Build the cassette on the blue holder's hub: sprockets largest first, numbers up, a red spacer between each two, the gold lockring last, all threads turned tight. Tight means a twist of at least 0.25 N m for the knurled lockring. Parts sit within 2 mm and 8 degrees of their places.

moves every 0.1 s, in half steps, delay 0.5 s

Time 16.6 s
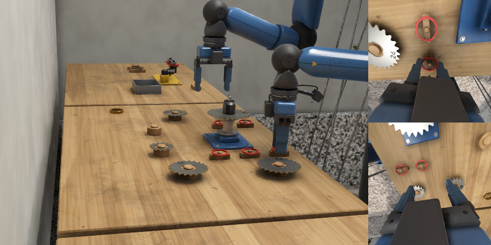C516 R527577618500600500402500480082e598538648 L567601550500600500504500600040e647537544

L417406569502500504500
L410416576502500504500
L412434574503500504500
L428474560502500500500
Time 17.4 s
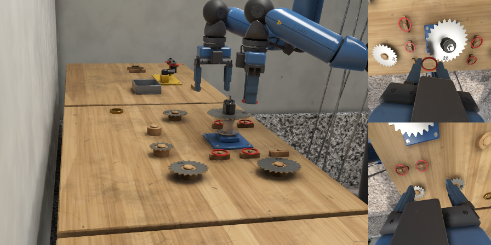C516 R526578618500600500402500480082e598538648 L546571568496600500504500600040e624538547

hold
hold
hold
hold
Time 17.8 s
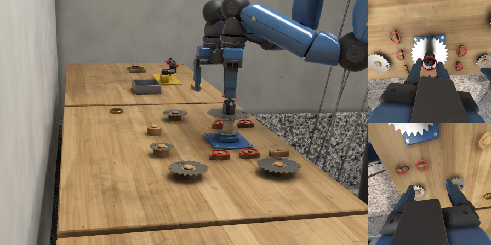C516 R526578618500600500402500479082e598538648 L536573577499600500504500600040e610536552

L500506500
L502514500
L502520500
L500526500
L500528500
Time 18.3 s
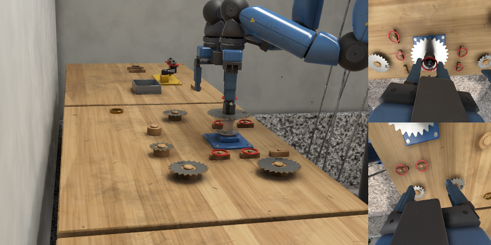C516 R527577618500600500402500480082e598538648 L536573577500600500504500600040e609536552

L500526498
L500522500
L500516500
L500512500
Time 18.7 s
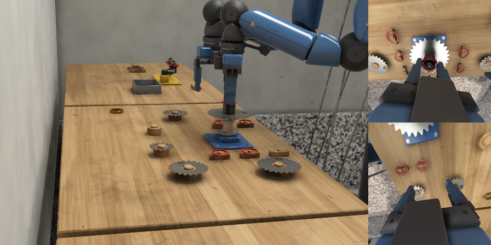C516 R527577618500600500402500480082e598538648 L536578577500600500504500600040e610536552

L500506500500500500515
hold
L500500500
hold
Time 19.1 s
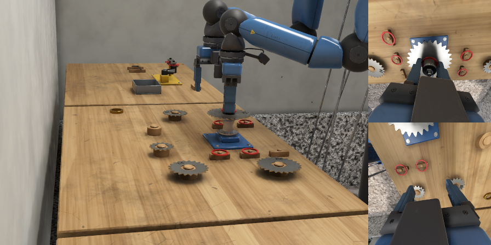C516 R526577618500600500402500480082e598538648 L536583577500600500504500600040e611536551

hold
hold
hold
hold
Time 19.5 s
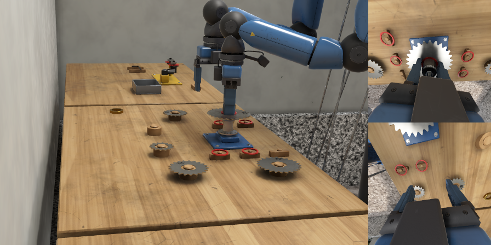C516 R527577618500600500402500480082e598538648 L536584576500600500504500600041e611536551

L502484500
R500498498 L502468500
R506488485500498502500 L500452498502502502500
R512478465500498504481 L503442490502504504500
R524470438498498504500 L514446469501514506500
R531466411498496502500 L527460443499528506507
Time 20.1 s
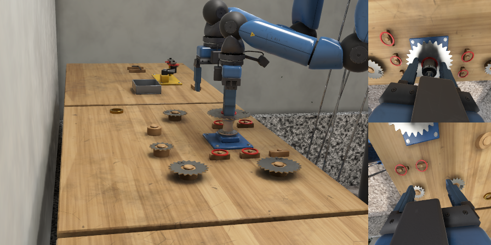C516 R526577618500600500402500480082e598538648 L536584576500600500504500600055e611536551

R540474386498494502500 L539478414498540504500
R546488371498494500500 L545492393496550502500
R551496359500494498500 L553500375494558501500
R552502353500494496500 L558504366494564501500
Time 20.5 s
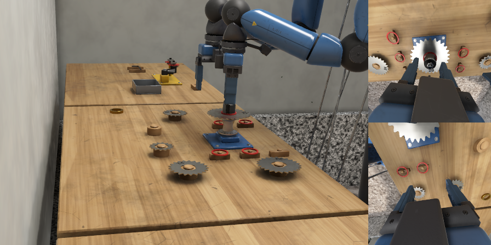C516 R528575614499600500402499479082e598538647 L536574576498600501506500600055e611536551

R552516355500494496500 L559520364494566497500
R549532361500492498500 L558540368493564495500
R546556371500494498500 L553562375495560493500
R540574382498494498500 L550580385497554492500
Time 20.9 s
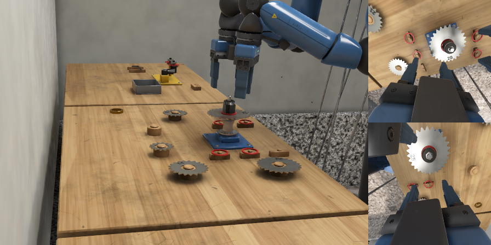C516 R538570586497600499403497474063e593537638 L545568554494600501540502592062e625538546

R534578403 L540582406497544494500
R525570426498498500500 L528574431498534496500
R515550458498498500500 L517552460498520498500
R506530483 L506530485498508500500
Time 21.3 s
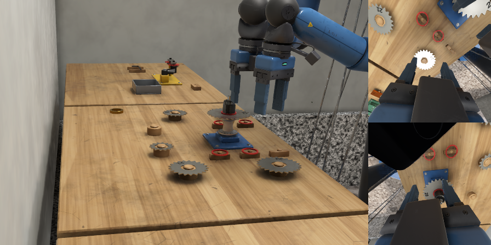C516 R548573558499600501405499470063e589533624 L557572528495600500575503566062e633538547

R500514496 L502514496
hold
hold
hold
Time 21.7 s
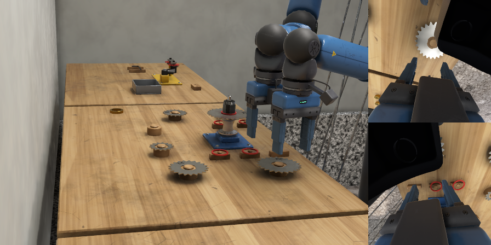C516 R556591535500600501406500467063e587526608 L566591506500600501594499535062e634538549

L498500500
hold
hold
hold
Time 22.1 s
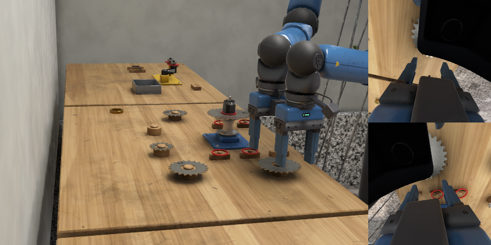C516 R556593534500600500406500466063e587525607 L567593505500600500594500533062e634538549

R500508500 L500508498
R498518498 L498518496
R498524496 L498524498
R498526496 L500526500
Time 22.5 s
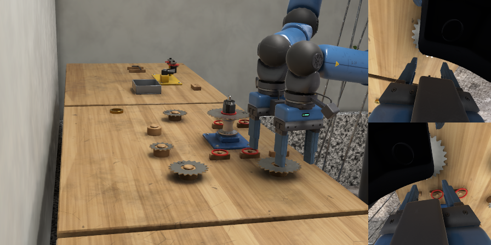C516 R556593534500600500406500466063e587525607 L567594505500600500594500534062e634538549

R500520500 L500520500
R500510500500500500495 L500512502500500500495
R502504496 L499504506
R503500492 L499500510
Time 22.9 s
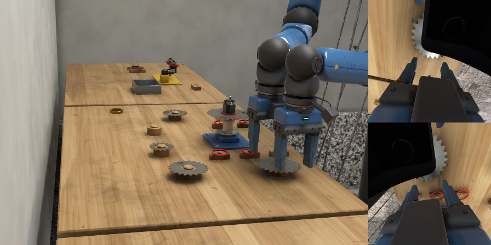C516 R556597534500600500406500466063e586525606 L566597505500600500594500534062e633538548

R505500493 L497500510
R503500490 L497500508
R501498490 L499500506
R501498490 L499500508500500500497
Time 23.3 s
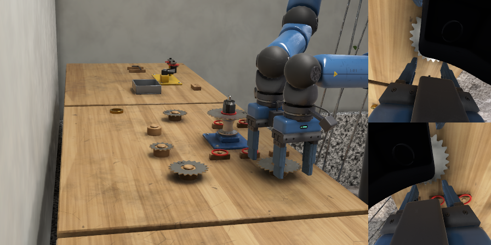C516 R556600533500600500406500466063e586524605 L566600505500600500594500534058e633538548

L499500508502502500509
hold
L499500508504500500490
hold
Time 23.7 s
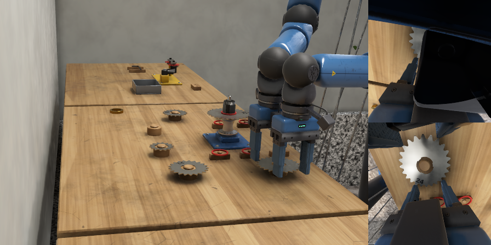C516 R557600532500600501406500466058e586523604 L566600506500600499594500534058e634538548

L499502508502502500509
hold
hold
L499500508504500500500
L499500508504500500490
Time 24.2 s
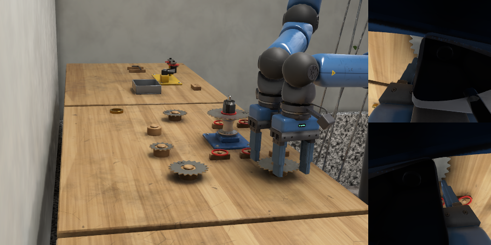C516 R557600532500600502406500466059e586523603 L566600506500600499594500534058e634538549

hold
hold
R501480490 L499484510
R499460492496498500500 L496466514504498500505
R492442501494492499500 L493448527504494502508
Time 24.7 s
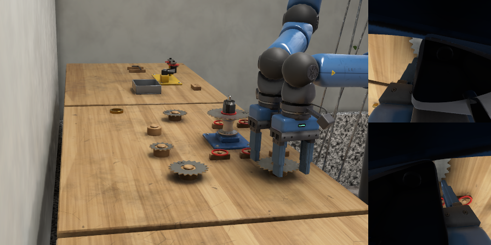C516 R557600532500600502406500466059e586523603 L566600506500600498594500534058e634538549

R494456501494492499500 L493460527504494502500
R501480494
L499498510
hold
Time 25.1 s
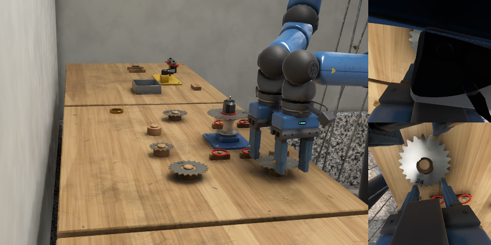C516 R556597533500600503406501466059e586523604 L566596506501600498594500535049e634538549

R500500498500500500500 L500500498500500500500
hold
hold
hold
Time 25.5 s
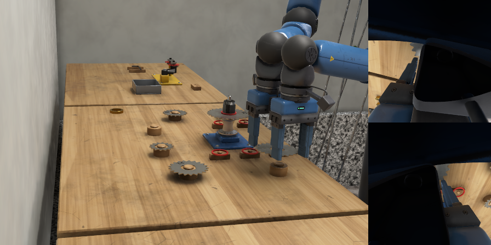C516 R555592535500600502407500463058e586525607 L565591509500600498593501538059e635538549

hold
L500500500
hold
hold
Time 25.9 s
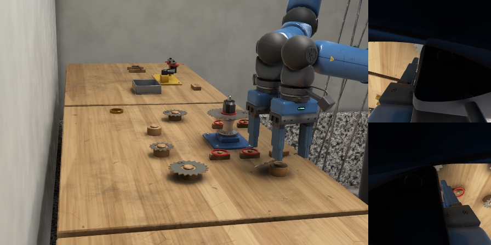C516 R555592534500600502407500463058e586525606 L565591509500600497593501538057e635538549

hold
R496510503500496500495 L502504502502496500495
R491524505498492500500 L504508502502492500500
R491534507498490500500 L506514501502492500500
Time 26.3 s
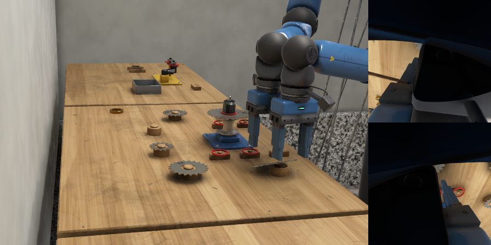C516 R555592534500600502407500463058e586525607 L565591509500600498593501538057e635538549

R491540505498490500500 L506516501504492500500
R494540503 L504516500
R498534502 L502514500
R500524500 L500508500
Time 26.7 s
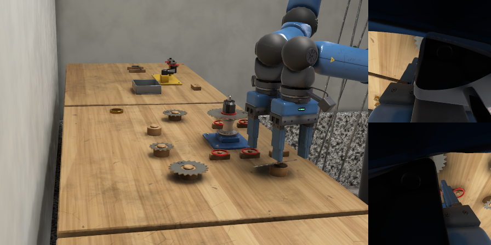C516 R554595535500600501408500460058e586525607 L565592509500600499591501540057e635538549

R502514498 L500504502
R502504496 L498502504
R503500494 L497502506
R503500492 L497500508
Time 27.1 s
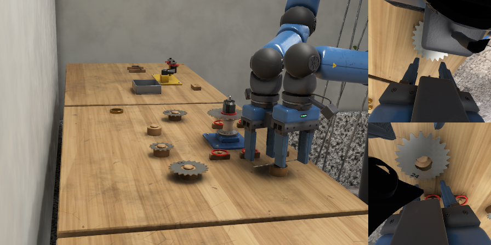C516 R553602536500600500410500456053e585524606 L566596509500600501590500544052e635538549

R503500494 L497498508
R502500496
R504500497 L500500504
hold
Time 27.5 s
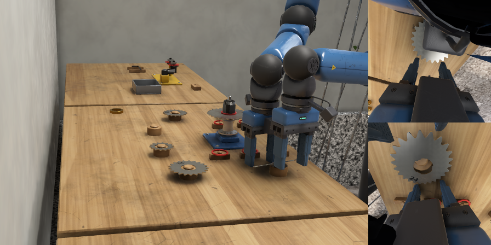C516 R553605535500600500410500456053e585523605 L566597510500600500590500544052e635538549

R502500496
hold
hold
R502494496
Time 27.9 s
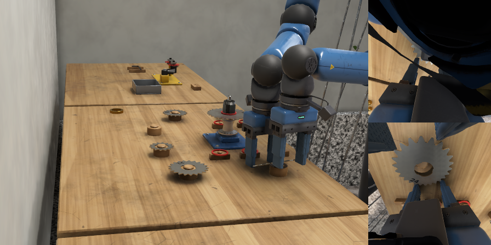C516 R554605534500600501410500456053e584523604 L565596511500600500590500544053e636538549

R502488496 L500498502
R500480496 L498496502
R502474496 L498494504
R502472498 L500492502
R500470500 L500492500
R500472502 L500492500
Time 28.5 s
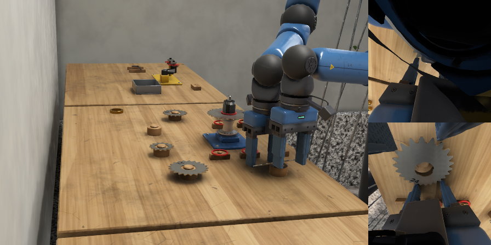C516 R554605534500600501410500456053e585523604 L565596511500600500590500544053e636538549

R500476502 L500492500
R500482500
R500488500 L500498500
R500494500 L500498500
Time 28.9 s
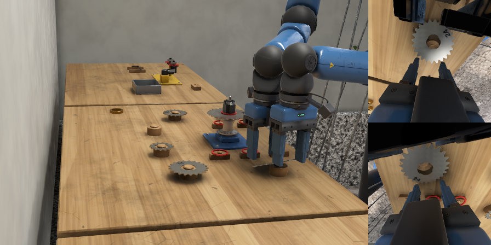C516 R554598534500600500410500456053e585524605 L565595511500600500590500544052e636538549

hold
hold
hold
hold
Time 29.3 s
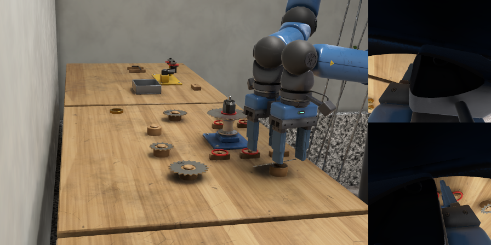C516 R554594534500600500410500456053e586524606 L565594511500600500590500544052e636538549

R500504504 L502498500500498500472
R497512508 L504498498500496500500
R493518511500498500500
R490522515
R492520513500498500500
R495518509
R497512506 L500504500
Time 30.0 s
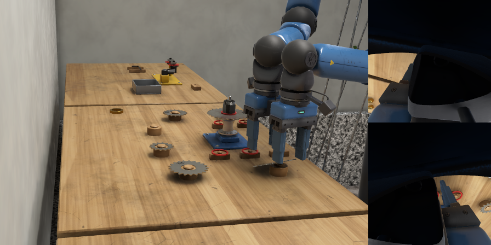C516 R554595534500600500410500456053e586525607 L565594511500600500590500545052e636538549

R500508502 L500508500
L500512500
L500514500
L500514500
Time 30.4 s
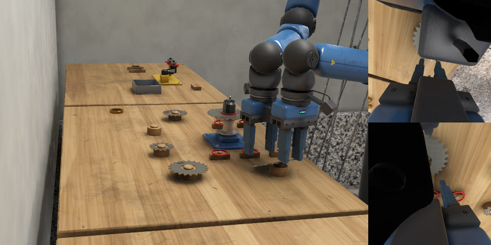C516 R552599537500600500411500455053e585525608 L565594511500600500589500545024e636538549

L500512500
L500508502
L500504502
hold
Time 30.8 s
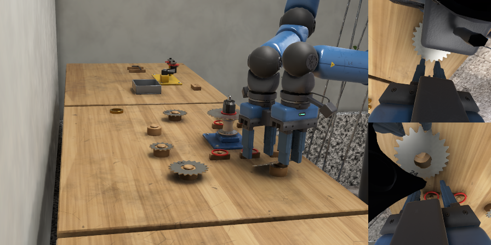C516 R552601537500600500411500455053e585525608 L565596511500600500589500545024e636538549

hold
hold
hold
hold
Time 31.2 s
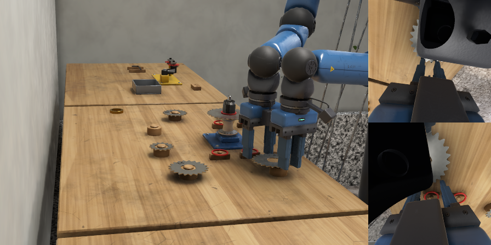C516 R552601537500600500411500455053e585525608 L565598511500600500589500545024e636538549

R502500498
R502500496
R503498494
R505498493 L502500498
R507500489 L503500494
R506500487 L505500491
R506498487 L505500489
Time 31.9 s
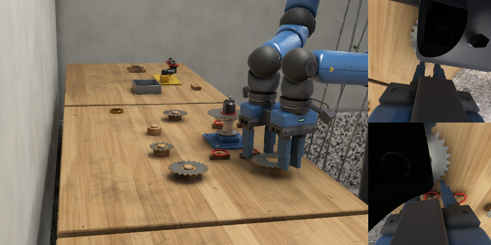C516 R552601537500600500411500455053e585525608 L565598511500600500589500545024e636538549

R507500489 L508500487
R507500489 L508500487
R505498489 L505500491
R503498492 L503500494
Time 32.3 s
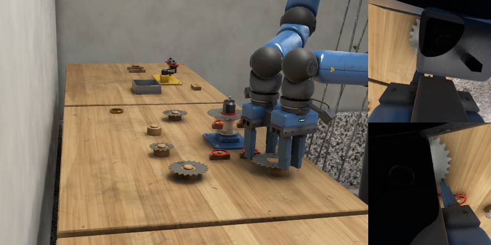C516 R553601535500600500411500455053e585524606 L566598510500600500589500545024e636538549

R502500496 L502498496
hold
L500500500
R500500500
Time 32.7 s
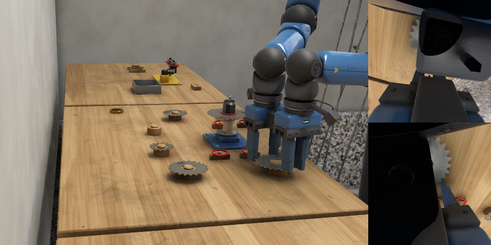C516 R554601532500600500411500455053e585522603 L567598508500600501589500545024e635538550

hold
hold
hold
R498498504500500500506 L503500494500500500534
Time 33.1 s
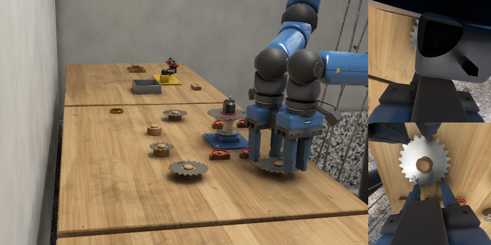C516 R555601532500600500411500455053e585522603 L568598507500600500589500545024e635538550

R495498507500498500500 L505500491500498500500
R493500505500492500500 L507498495500492500500
R492500499500486500500 L508498503500486500500
R491500495500482500500 L509500505500482500500
R493500493500480500500 L509500505500478500500
R493498493500482500500 L507500505500480500500
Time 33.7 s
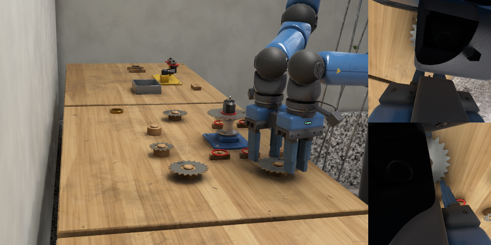C516 R554600532500600500411500454059e585523604 L568598506500600501589500546030e635538550

R493498495500486500500 L505502505500486500500
R496500500500492500500 L504506502
L502510502
R500498500 L502510502
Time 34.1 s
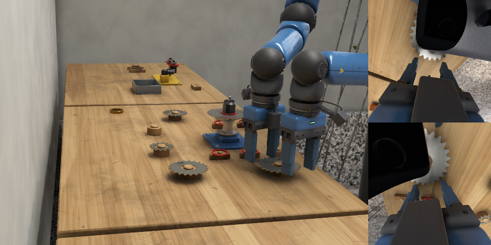C516 R553601532500600500417500445059e584522603 L570598506500600501583500555058e636538550

R502498498498500500497 L500506502500500500497
R504498497 L498502504
R507500495500500500500 L493500505
R505500493 L493500507
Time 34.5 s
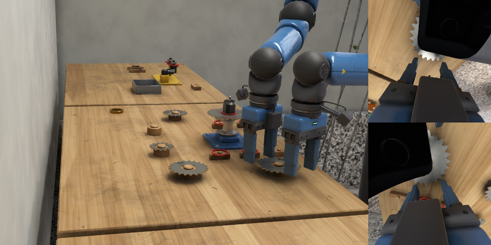C516 R551601531500600500422500437059e583520601 L571600507500600500578500563058e638538551

R505500493 L495500507
R505498493 L495500507500500500500
R507498491 L495500509
hold
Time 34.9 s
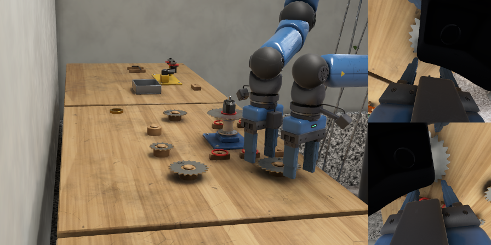C516 R552600530500600500422500437056e583520601 L570600508500600500578500563055e638538551

hold
R507488491 L495488507
R507474493 L493476509
R504456500496504498500 L488458515504506502500
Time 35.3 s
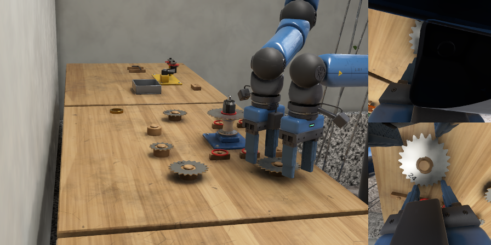C516 R552600530500600501422500437057e583520600 L570600508500600499578500563056e638538551

R503442512496510500500 L483444524504512502500
R498430530496516500500 L473432539502518502500
R492424547494524499500 L463424554502526504500
R488424569492534501500 L451424573499536506500
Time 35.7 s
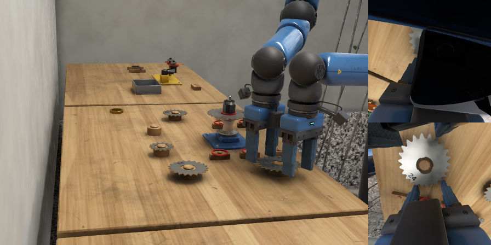C516 R552598530499600501422500438057e584520601 L570598509501600499578500563056e638538551

R484426585492542503500 L441428588499544506500
R480436596492550503500 L431436601501552506500
R478448602492554503500 L426448610501556506500
R478466602494552501500 L428468614502556504500
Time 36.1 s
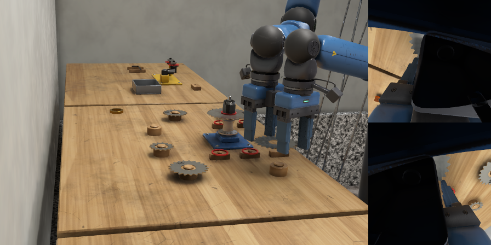C516 R551584539498600501415499448057e586527611 L565584515500600498585501553057e637538549

R478482596496552500500 L430484614504554500500
R478492586496548500500 L437494607504550498500
R479496572496540500500 L446498596504544498500
R484502552496532500500 L460506578506534497500
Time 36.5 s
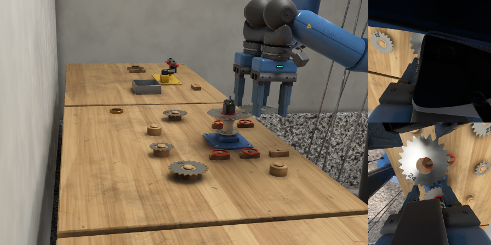C516 R546571561495600498402494482057e590534628 L551570534495600495598506519057e629538546

R488510535496524498500 L473514559506526497500
R490516517498514496500 L485524540507518495500
R493520505499508494500 L493528525507510493500
R495516495498504496500 L498522516507506493500
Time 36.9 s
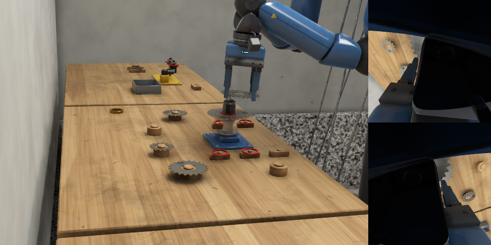C516 R542569581495600499401495515057e594537637 L538568553494600495599505486057e618538547

R493508491 L501514510507504495500
hold
R497496492496500502500
R497496492
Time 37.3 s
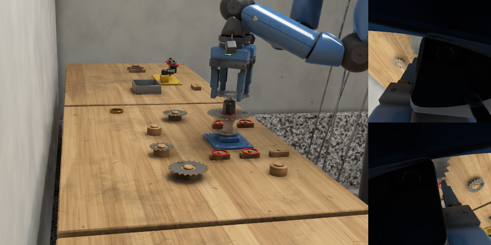C516 R540573590499600501405499530057e596537642 L532573563498600497596501471057e609536549

hold
L505500509
hold
hold
